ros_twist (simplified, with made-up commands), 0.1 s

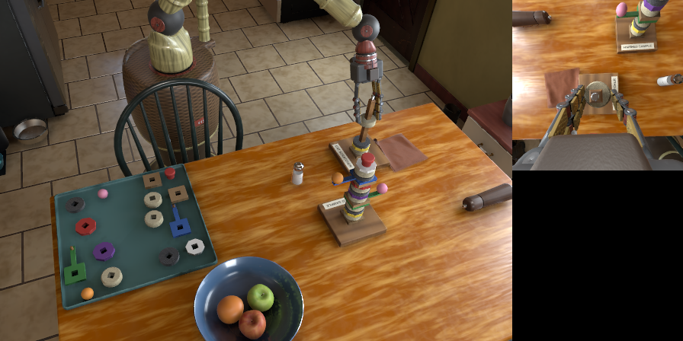R 736 325 189, 35 -10 -93, -32 -95 -2, 53. Base. Camera 1381 -679 1130, -53 43 -73, 63 78 1

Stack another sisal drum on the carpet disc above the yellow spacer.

twist: {linear: {x: 0.006, y: 0.000, z: -0.176}, angular: {x: 0.00, y: 0.00, z: 0.00}}
gripper: {position: 0.044}
cmd_vel: {linear: {x: 0.000, y: 0.000}, angular: {z: 0.00}}
